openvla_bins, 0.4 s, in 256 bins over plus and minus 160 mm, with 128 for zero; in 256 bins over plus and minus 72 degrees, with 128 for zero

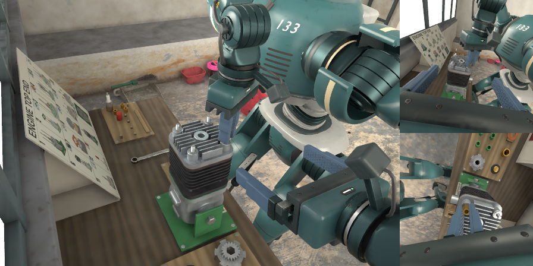R 53 1 586, -7 78 62, -55 49 -68, 12. L 111 45 421, -46 -36 81, 89 -24 39, 110. Base. Camera 1366, 6 -77 -63

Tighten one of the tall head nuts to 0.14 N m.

128 128 128 128 128 128 63 128 128 128 128 128 128 254 128 128 128
